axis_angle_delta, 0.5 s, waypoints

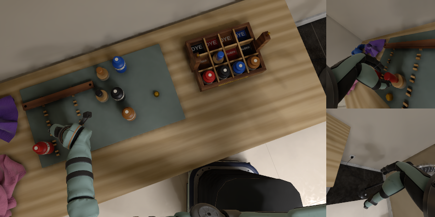R 418 -404 1053, 0 0 -100, 96 -30 0, 81, tips 13 -10 103, 18 89 104, 3 90 105. L 363 698 911, 1 -1 -100, -17 -98 1, 37, tips 13 -14 105, 18 -64 106, 4 -65 106. Base. Camera 315 356 1978, 12 0 -99, 1 -100 0

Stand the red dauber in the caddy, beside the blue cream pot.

right position: 0.0 0.0 0.0; rotation: 0.99 0.16 0.06 0.1
left position: 0.1 -0.1 -1.8; rotation: 0.64 0.76 0.00 0.7; gripper: 3.8; thumb: -0.1 -0.1 0.0; index: 0.0 0.0 0.0; middle: 0.0 0.0 0.0
base: 0.0 0.0 0.0
